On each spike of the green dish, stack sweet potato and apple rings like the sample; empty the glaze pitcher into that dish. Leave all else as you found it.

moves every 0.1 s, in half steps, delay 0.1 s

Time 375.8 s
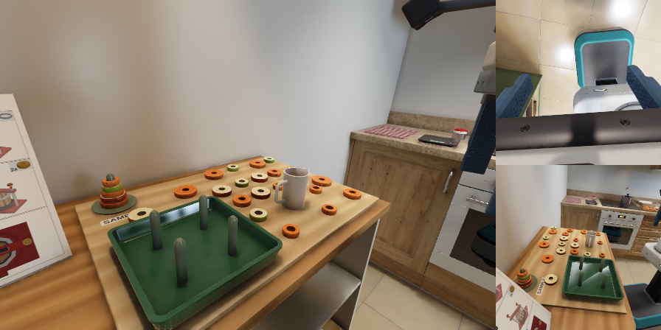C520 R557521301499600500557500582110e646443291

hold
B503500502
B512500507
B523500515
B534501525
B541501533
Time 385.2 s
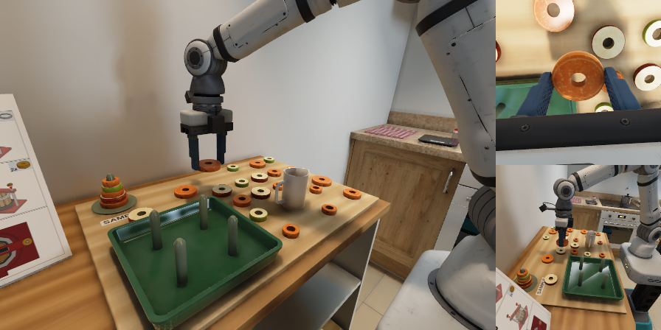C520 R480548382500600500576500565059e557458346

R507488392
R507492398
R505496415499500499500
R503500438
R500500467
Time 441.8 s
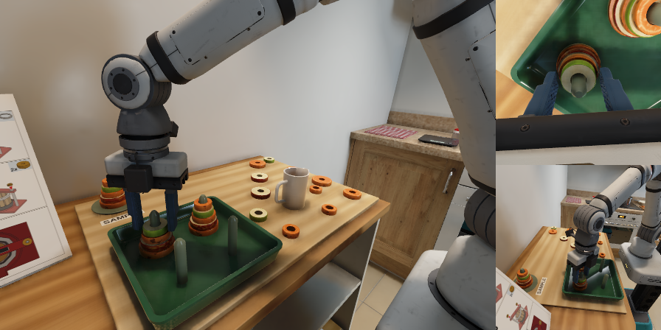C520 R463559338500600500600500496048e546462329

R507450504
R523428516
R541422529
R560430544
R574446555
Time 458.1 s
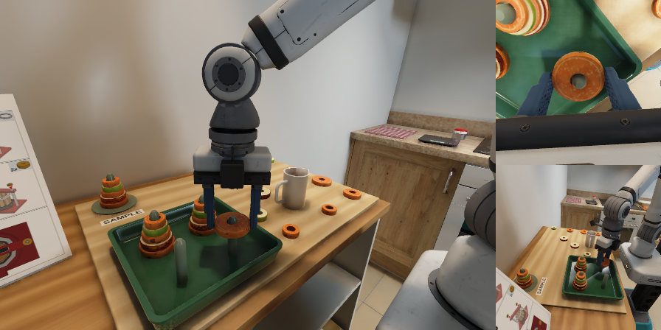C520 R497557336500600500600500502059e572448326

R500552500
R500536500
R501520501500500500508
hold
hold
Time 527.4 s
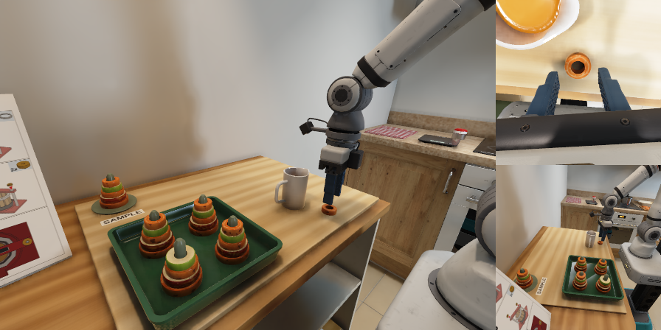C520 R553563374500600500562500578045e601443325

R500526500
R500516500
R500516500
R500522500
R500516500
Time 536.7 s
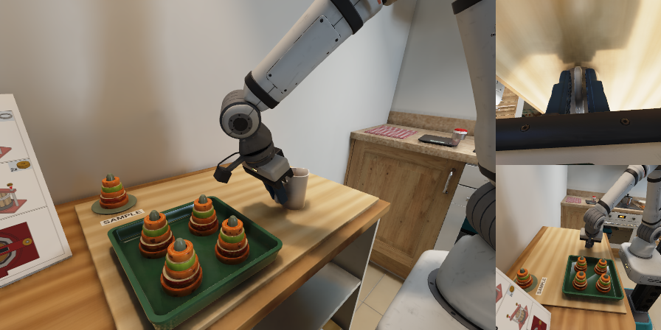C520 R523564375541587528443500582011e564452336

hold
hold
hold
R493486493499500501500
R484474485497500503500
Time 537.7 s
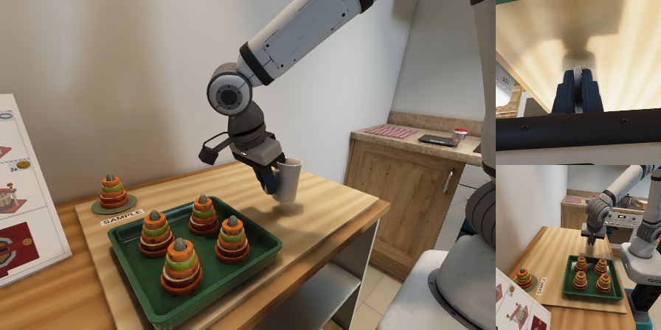C520 R514553367535590525442500581008e568450332

R428450434492498512500
R424456432492496512500
R424458432492496512500
R422464431491498510500
R421468430491498510500
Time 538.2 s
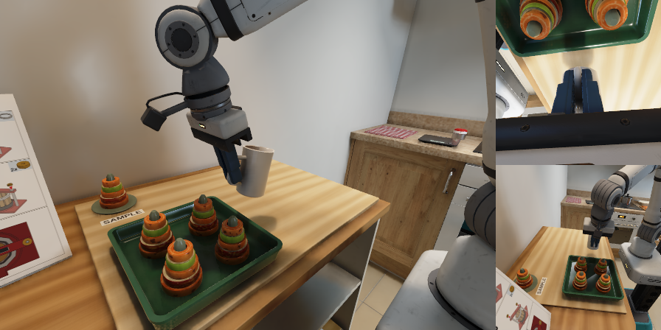C520 R495540349525595519439500579008e565451327

R419474431492496512500
R418478430492496512500
R419484428491498510500
R418492430492498512500
R425502437493498510500
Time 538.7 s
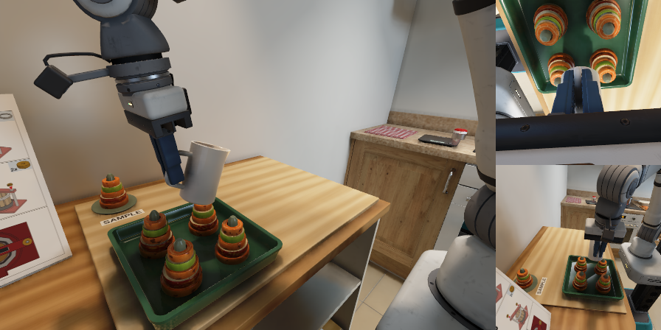C520 R473534331515598511437501578008e554456323

R436510446495498509500
R452522461495498506500
R469528474496498504500
R487532488
R497530497500500503500
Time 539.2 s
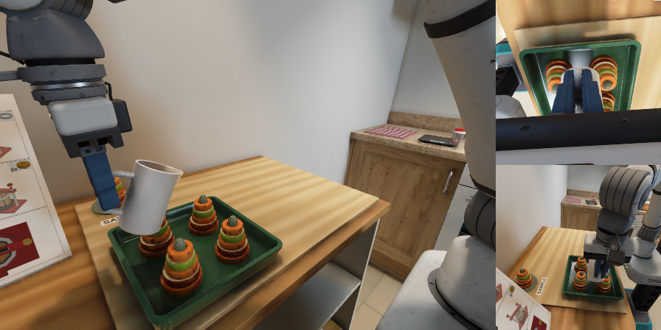C520 R458538318508600506436500576008e544463319

R501520501
R503506503500500500500
R501498501
hold
hold
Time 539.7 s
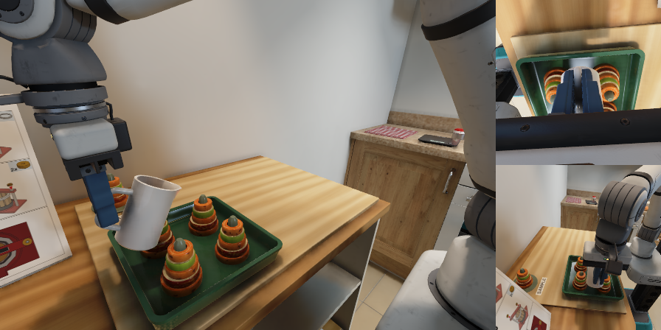C520 R457542318506600505435500576008e543464319

hold
hold
hold
R501498501501500499500
hold
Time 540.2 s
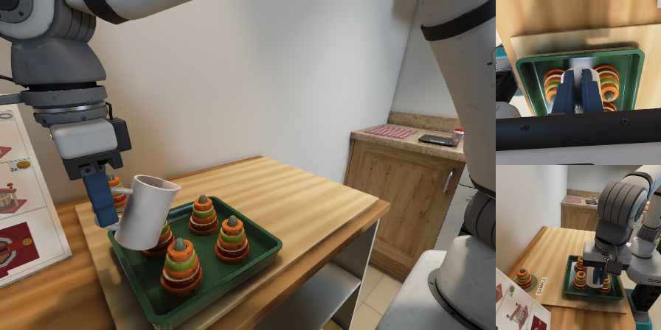C520 R457542318506600505435500576008e543464319

hold
hold
hold
hold
hold
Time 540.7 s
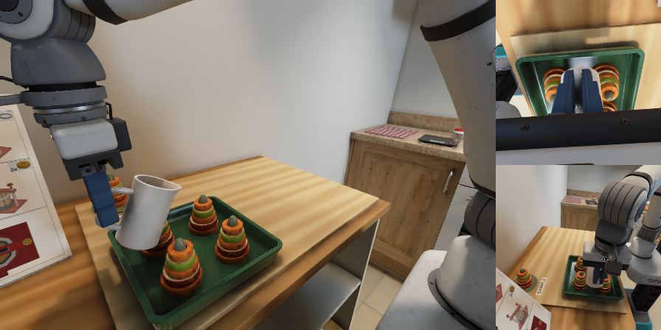C520 R457542318507600506435500576008e543464319

hold
hold
R499496499495500506500
R499494499489500512500
R500490500487500518500
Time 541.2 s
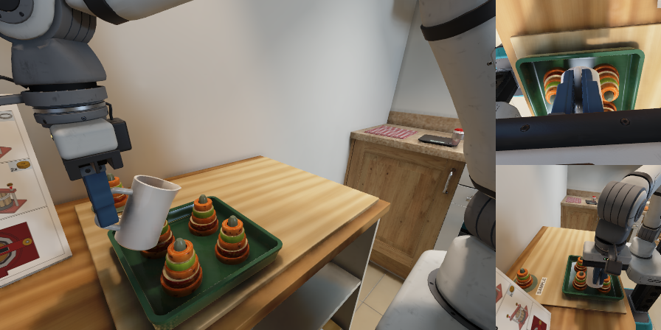C520 R457542318505600504435500576008e544463319

R500488500484500520500
R500488500481500521500
R501488501481500521500
R503488503484502520500
R504488501485502519500
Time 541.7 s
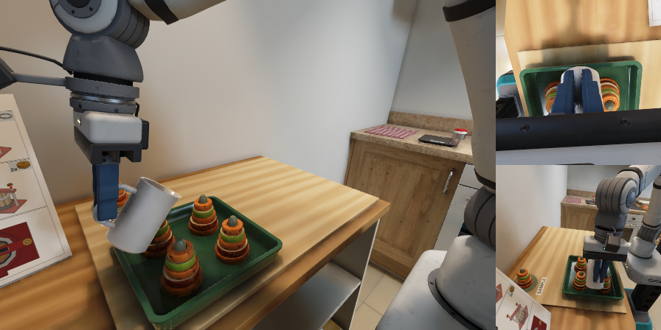C520 R457540318487598489435500576008e553457323

R503486503485500516500
R502486504486500515500
R504486504486500515500
R507486504488500516500
R506484505488500516500
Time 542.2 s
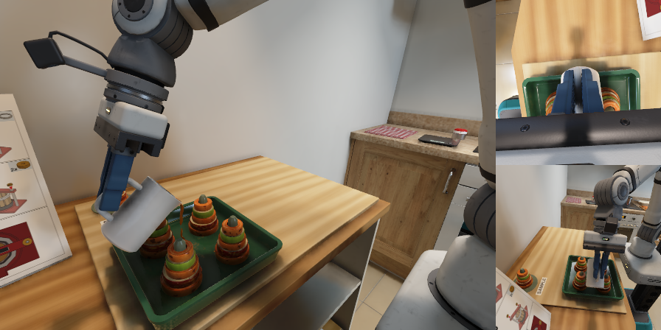C520 R458537318471593476436500577008e561453326

R506484505486500515500
R506484505485500516500
R507484507486500515500
R507484507488500516500
R507482507488500516500
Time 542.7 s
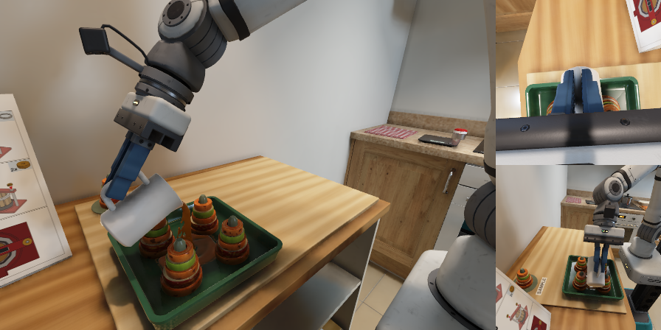C520 R459534319458584465436500577008e568450328

R509484508485500516500
R510484507485500516500
R509484508486500515500
R509484508486500515500
R510484509485500516500
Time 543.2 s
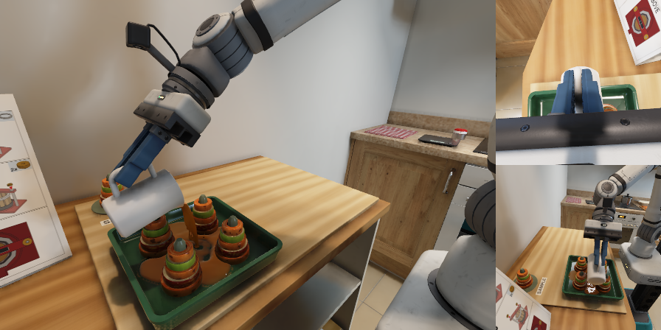C520 R461530321446571455436500577008e573448329

R512486508487500518500
R510486509488500516500
R510486509486500515500
R512486511485500516500
R513486509485500516500
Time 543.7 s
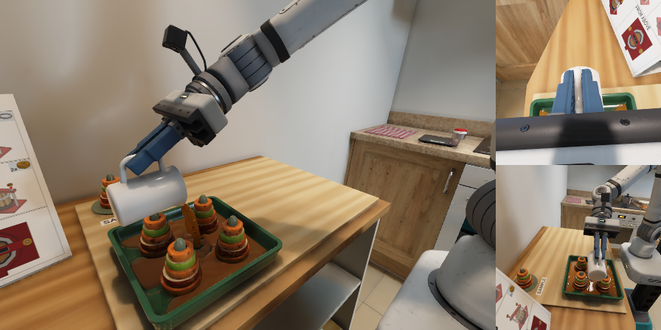C520 R464526324437556447436500577008e577447331

R515488511484500518500
R516488512484500520500
R516488515484500520500
R516488515482500519500
R513492512485500516500
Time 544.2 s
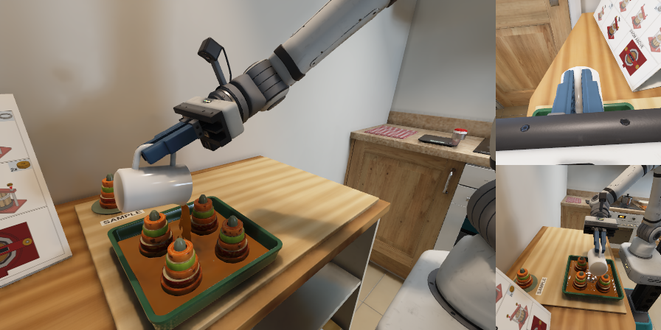C520 R468523327429536440436500576008e578447333

R512494511488500513500
R509494505491500510500
R506496505493500507500
hold
hold
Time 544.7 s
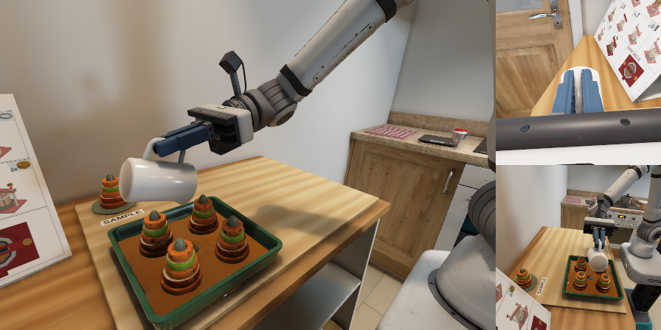C520 R470522329425522437436501576007e576448336

hold
hold
hold
hold
hold
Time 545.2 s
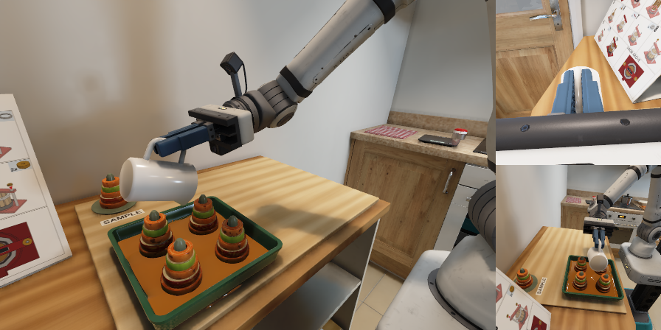C520 R471522329425521437435501576007e576448336

hold
hold
hold
hold
hold
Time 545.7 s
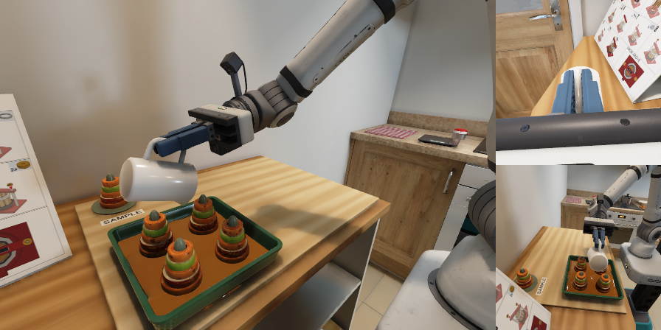C520 R471522329425521437435501576007e576448336

hold
R496502496504500496500
R490504491509500490500
R485506484516500482500
R482508481522500476500
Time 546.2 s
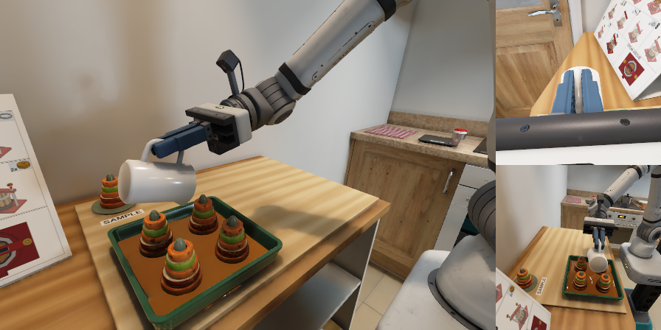C520 R469522328426526438435500576007e576448335

R479508481523500472500
R479508481524500471500
R481510482524500471500
R482508484524500474500
R485506489522500476500
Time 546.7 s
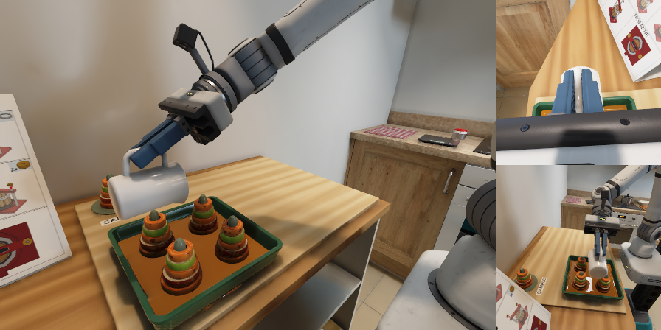C520 R464525323437556446435501576007e578447331

R494504495519500477500
R507504507519502474500
R521504519523502472500
R531504531524502471500
R541506541523502469500
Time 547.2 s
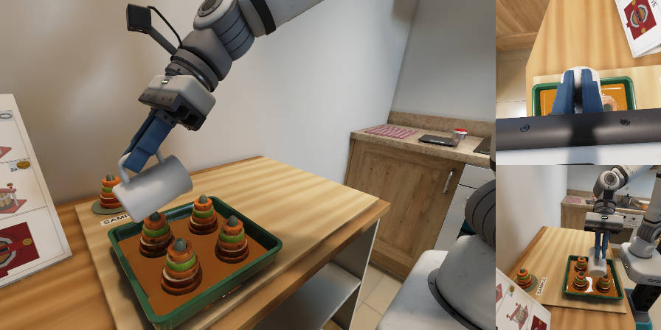C520 R464526324452578460436501577007e576447329

R553510549523502469500
R563514555523502469500
R572518561526502469500
R579524565524502468500
R583532566524502468500
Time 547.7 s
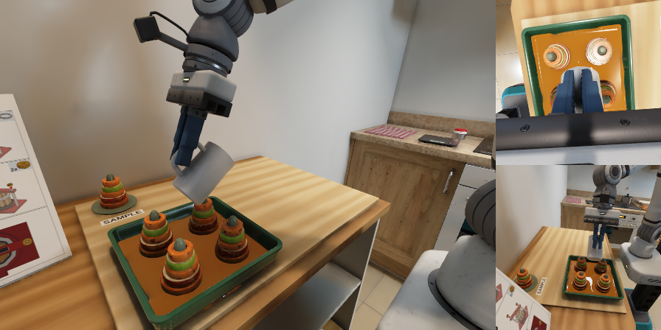C520 R478530337476595479438501579007e578447329

R586540566524502468500
R588548564524502468500
R583552563523502469500
R579558562524502468500
R575560558524502468500
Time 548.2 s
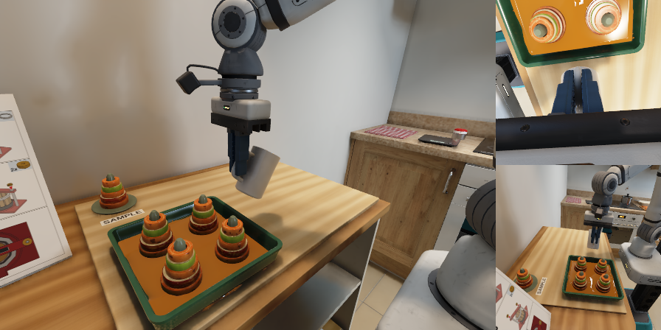C520 R500540354503600501441501580007e580446329

R569562555524502468500
R563562555523502469500
R553556549520502472500
R544548541517502475500
R532538530513500480500
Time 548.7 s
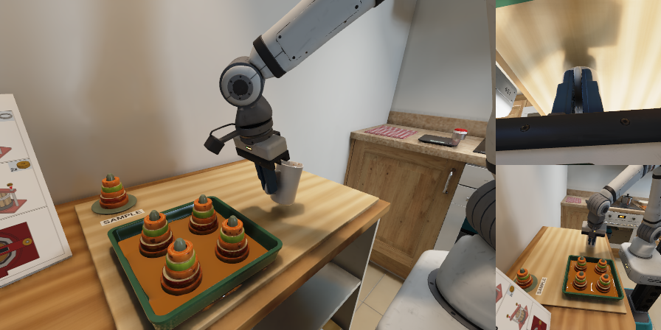C520 R517556369529593521443500582007e571449333

R524528522511500485500
R516520515507500490500
R512516511504500493500
hold
hold
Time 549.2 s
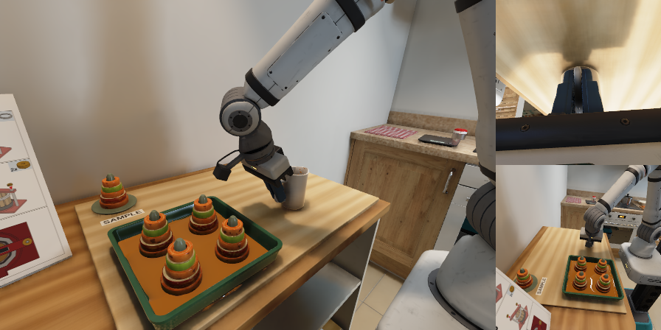C520 R523563374541587528443500582007e564452336

hold
hold
hold
hold
hold
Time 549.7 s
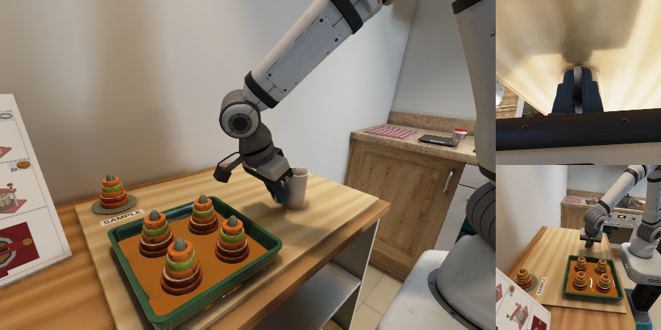C520 R523564375541587528443500582007e564452336

hold
R500500500500500500534
hold
hold
hold
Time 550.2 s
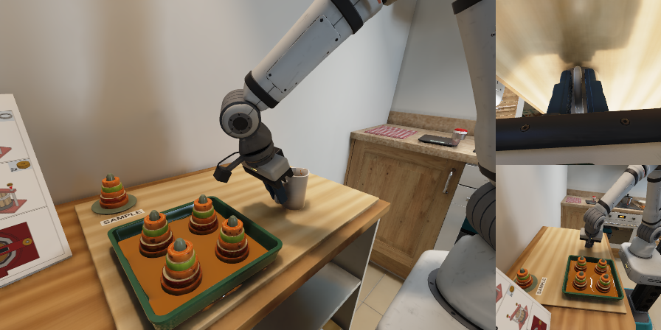C520 R523564375541587528443500582019e564452336

hold
hold
R500498500
R499486499
R496470496
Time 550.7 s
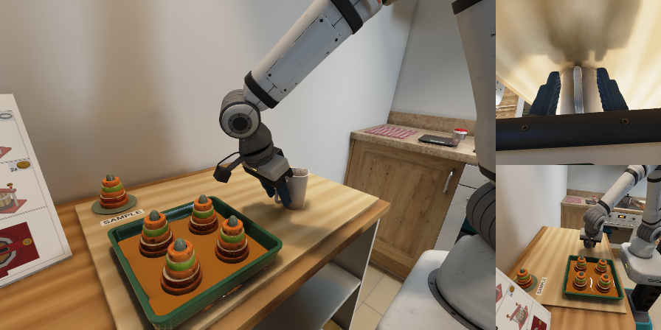C520 R523564375541587528443500582041e564452336

R493448493
R491432492
R487418491
R487412491
R487414491
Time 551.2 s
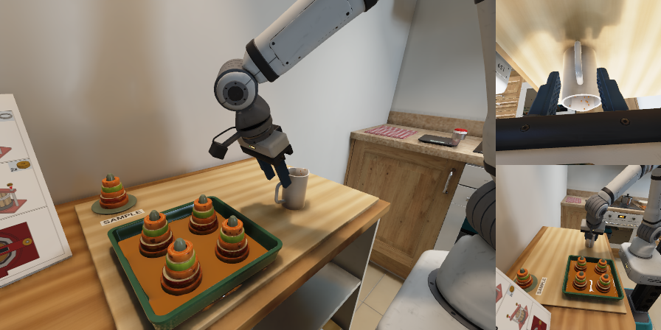C520 R521549373541587528443500582041e571449333

R488424492
R490442493
R493460496
R497480500
R500494500
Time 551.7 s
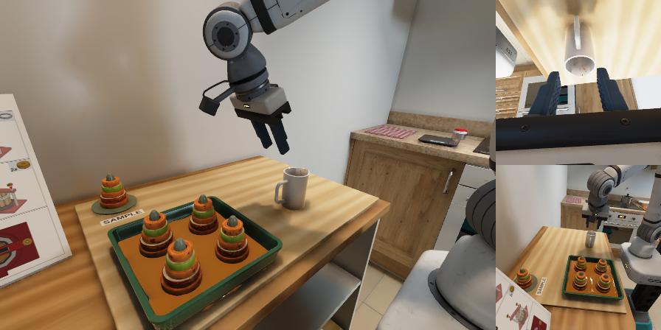C520 R518531371541587528443500582041e576447330

hold
R500500500
hold
hold
hold
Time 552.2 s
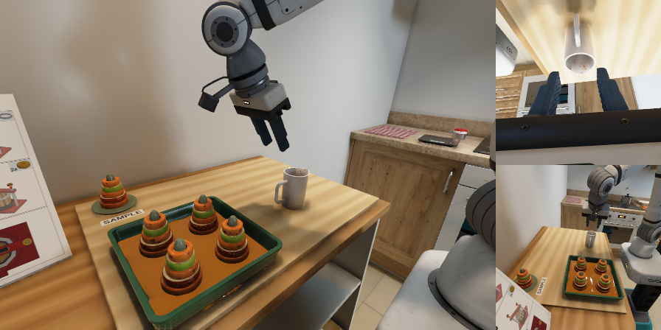C520 R518531371541587528443500582041e576447330

hold
hold
hold
hold
hold
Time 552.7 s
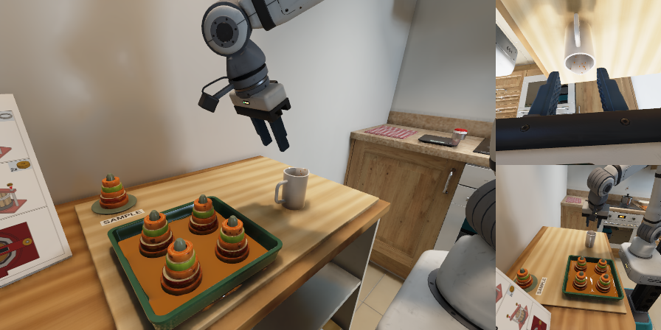C520 R518531371541587528443500582041e576447330

hold
hold
hold
hold
hold
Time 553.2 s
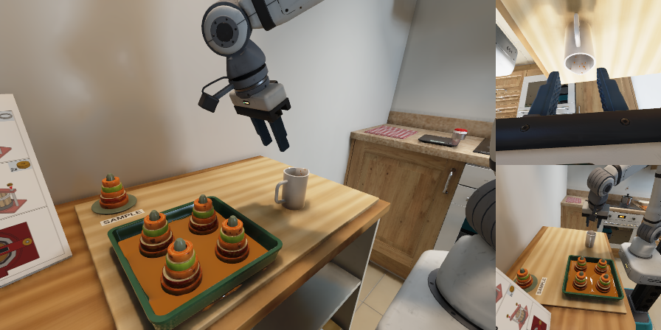C520 R518531371541587528443500582041e576447330

done
